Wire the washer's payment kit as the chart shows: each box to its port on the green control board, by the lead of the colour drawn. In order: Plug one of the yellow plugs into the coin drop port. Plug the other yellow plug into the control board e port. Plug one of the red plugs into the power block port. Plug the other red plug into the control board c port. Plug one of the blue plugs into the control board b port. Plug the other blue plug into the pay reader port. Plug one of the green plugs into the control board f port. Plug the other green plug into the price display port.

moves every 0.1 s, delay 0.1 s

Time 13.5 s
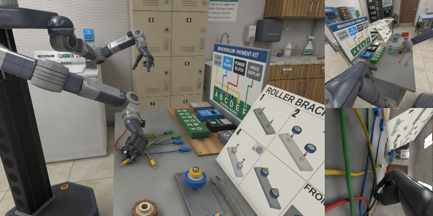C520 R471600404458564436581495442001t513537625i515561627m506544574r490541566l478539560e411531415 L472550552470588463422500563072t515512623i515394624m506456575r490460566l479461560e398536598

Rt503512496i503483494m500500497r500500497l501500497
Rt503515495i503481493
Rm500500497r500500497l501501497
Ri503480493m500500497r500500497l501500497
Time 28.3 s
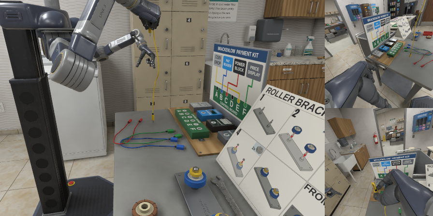C520 R490494474497566575600500504000t514536625i516558626m507544565r490543557l479542552e439523392 L477549578481588457409500540072t515512623i515394624m506456575r490460566l479461560e394536630

R504507519499499500500e508497504
R501512521
R498515525499499499500
R497517527498499499500
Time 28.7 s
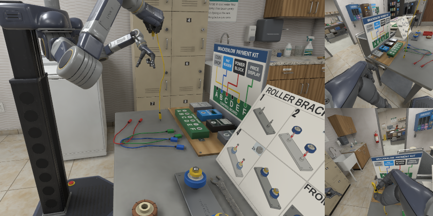C520 R492498482496567574600500505000t514536625i516558626m507544565r490543557l479542552e444521394 L477549578481588457409500540072t515512623i515394624m506456575r490460566l479461560e394537630

R496519530498499500500
R495519532498499500500
R494520533497498499500e515495513
R494520534497498499500e516494514
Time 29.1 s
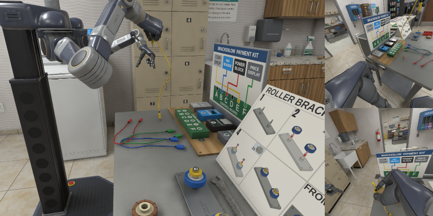C520 R491506496494570571600500508000t514536625i516558626m507544565r490543557l479542552e449522399 L477549579481588457409500540072t515512623i515394624m506456575r490460566l479461560e394536630

R495520533497498499500t501510497i501489497e517494516
R495520533497498499500t502511496i502488496m500500499 L500500500500499500500
R496522533497498500500t501513496i502486495m500501498r500500499 L504501501500497500500
R498525532498498500500t502514496i503485495l500500499 L508503503499495500500
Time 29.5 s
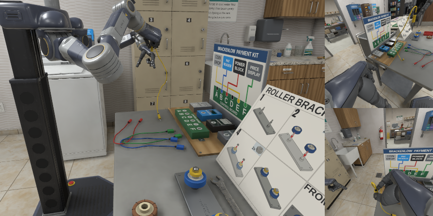C520 R489516511493574567599500511000t514536625i516557626m507544565r490543557l479542552e457520405 L477550579482588457408500539072t515512623i515394624m506456575r490460566l479461560e394536630

R500529530498498499500t502513496i502487496 L513505504498492500500
R501532529498498499500t502515495i502486495m500500499e513508521 L517506505498489500500
R502534529498498499500t502516495i502484494e512508521 L520507507498487501500
R503534528498498499500t502517494i503482493r499501499e511510523 L522508508498486501500
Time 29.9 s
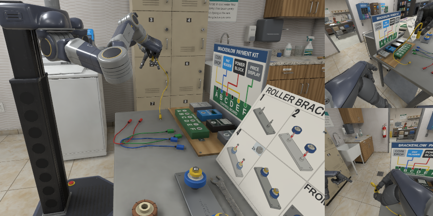C520 R490530525491576564599500515000t514536625i516557626m507545563r490543557l478542551e464522414 L484552581487587452404500527072t515512623i515394624m506456575r490460566l479461560e395538629

R504534527498498500500e509514521 L523508507498486500500
R507534524498498500500e507514521 L524508504498487499500
R513531518498499499500t503517494e504514514 L525509499498488500500
R520527510499499499500e501512509 L526509493499490500500
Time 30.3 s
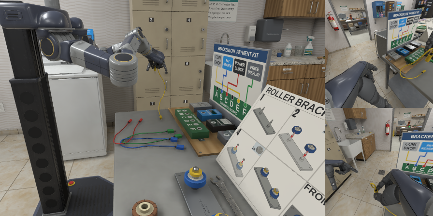C520 R493545536488578561598500518000t514536625i516557626m507545563r489543556l478542551e468528423 L495556583496585448400500507072t515512623i515394624m506456575r490460566l479461560e398539628

R529522499e497511501 L528508485499493499500
R536517491e496508496 L530508478499495499500
R542515485e496505494 L532509474499496500500
R545514482501500501500e497503496 L533508472499497500500
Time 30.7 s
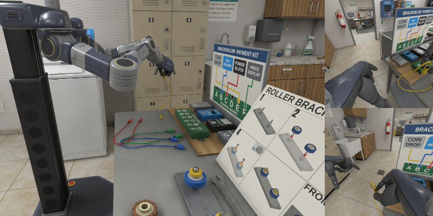C520 R507554536488579561598500519000t514536625i516557626m507545563r489543556l478542551e468532425 L509560576502584446400500497072t515512623i515394624m506456575r490460566l479461560e407539625

R545513482t503516495i503484494e498503498 L533508472499498499500
R545512482t502517494i503483493e500503502 L532509472499498499500
R545513483501501500500e502504507 L531509472499497499500
R544514483e503504510 L531508472499497499500
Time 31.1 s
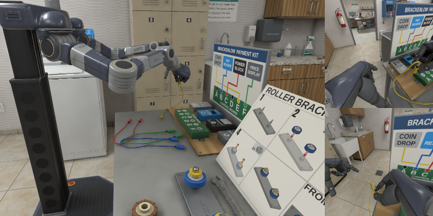C520 R527561528487578561598501519000t514536625i516557626m507545563r489543556l478542551e467533424 L523564563503583444400500494072t515512623i515394624m506456575r490460566l479461560e421538619

R539515484t503517494i503483494 L528508475
R534517486 L524507478499498500500
R525520491 L518504484
R516523494 L511502490
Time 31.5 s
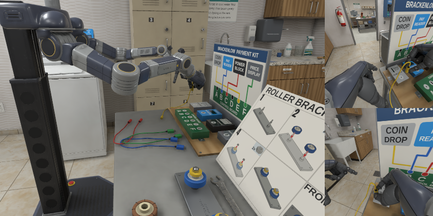C520 R544568521487577562598502519000t514536625i516557626m507545563r489543556l478542551e468536428 L535568553505582443400499491072t515512623i515394624m506456575r490460566l479461560e433537609

R507523497 L505500496500499499500
R501520499501500500500t502512496i502487495
R499515500t502511497i502488496
R498510500t502509498i501490497e500502502
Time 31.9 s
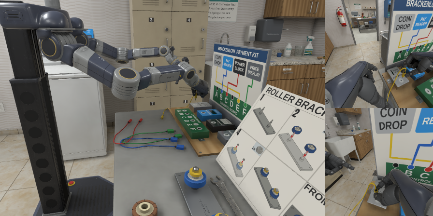C520 R547578520487577563598502519000t514536625i516557626m507545563r489543556l478542551e467541432 L538568551506582443401500490072t515512623i515394624m506456575r490460566l479461560e436537606

Ri501491497m500500501r500499501l500500501e501498501
R499500499m500500502
Rr500499501
hold
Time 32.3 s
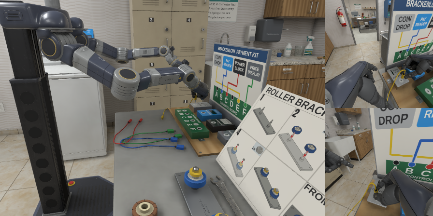C520 R547580520487577563598501519001t514535625i516557626m507545564r490542557l478542552e467541432 L538568551506582443401500490072t515512623i515394624m506456575r490460566l479461560e435537606

hold
hold
R499498501
R498498501 L498499500
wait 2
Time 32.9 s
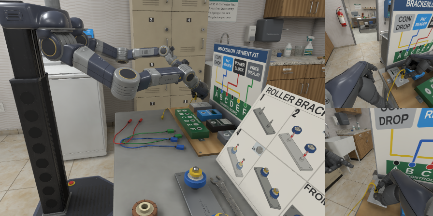C520 R547580520487577563598501519001t514535625i516557626m507545565r490542557l478542552e467541432 L538568551506582443401500490072t515512623i515394624m506456575r490460566l479461560e435537607

R499499500
hold
R499500500
R499503499
R499506498
R498507498
R498506499
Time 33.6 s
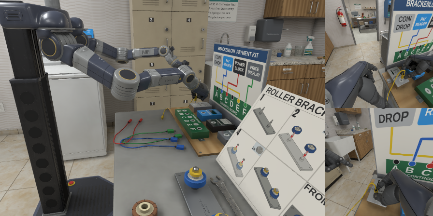C520 R547581520487577563598501519001t514535625i516557626m507545565r490542557l478542552e467542432 L538568551506582443401500490072t515512623i515394624m506456575r490460566l479461560e435537607

R499505500
R499504500
R499503500
hold
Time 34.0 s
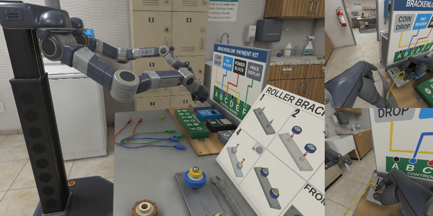C520 R547584520487577563598501519001t515535625i516557626m507545565r490542557l478542552e466544433 L538568551506582443401500490072t515512623i515394624m506456575r490460566l479461560e435537607

R498502500t501511496i502489496l501500500 L499500500
Rt500513496i502488496m500500499r500501500
Rt500514495i502486495r500501499
Rt501515495i503485495l500500499 L499499500
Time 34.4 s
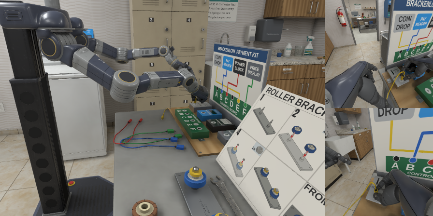C520 R547584520487577563598501519001t515536625i516557626m507545565r490542557l478542552e466544433 L538568551506582443401500490072t515512623i515394624m506456575r490460566l479461560e435537607

Rt502522492i504478492
R498503500t503525490i505475489m500500499
R498504500
R498505500
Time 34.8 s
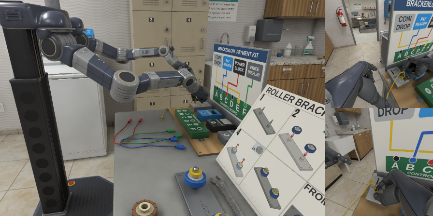C520 R547584520487577563598501519000t515536625i516557626m507545564r490543556l478542551e466544433 L538568551506582443401500490072t515512623i515394624m506456575r490460566l479461560e435537607

R498505500
hold
hold
R498501500t502519493i504481493
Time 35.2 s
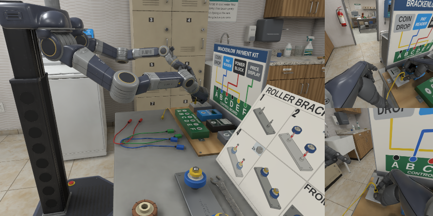C520 R547585520487577563598501519000t515536625i516556626m507545563r490543556l478542551e466545433 L538568551506582443401500490072t515512623i515394624m506456575r490460566l479461560e435537607

R498500500t500507498i501494498
R498498501500501499500t500499500i499501500
R498495502500503497500t500497500i496501499
R498492501500504495500t501496500i499502499
